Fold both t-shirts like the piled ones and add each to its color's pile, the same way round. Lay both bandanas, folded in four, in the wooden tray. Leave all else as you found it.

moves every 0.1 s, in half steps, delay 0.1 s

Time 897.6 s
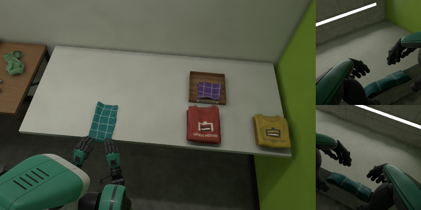C555 R435870430471511595497401510071t515504625i521589626m504589625r487589621l473592608e473854311 L412870432546510588495599491070t515495624i521411625m504411625r487410622l473410609e330832369

R501498516 L501504514
R502496518 L502504518
R502496518 L502502518
R502498518 L502500518
R502498518 L502500518
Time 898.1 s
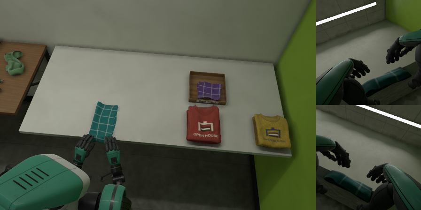C555 R435869434471511595497401510071t515504625i521589626m504589625r487589621l473592608e472854315 L412871436546510588495599491070t515495624i521411625m504411625r487410622l473410609e333833370

R500496518 L502498518
R499496516 L502496518
R501494514 L501492514
R502488510 L500490510
R501484504 L498486502
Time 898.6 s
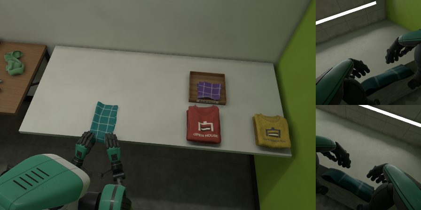C555 R435868438471511595497401510071t515504625i521589626m504589625r487589621l473592608e472854319 L413870441546510588495599491070t515495624i521411625m504411625r487410622l473410609e334833371

R501484496 L500482498
R500488490 L500484490
R499490486 L499488486
R499490484 L499490484
R499488486 L499488486
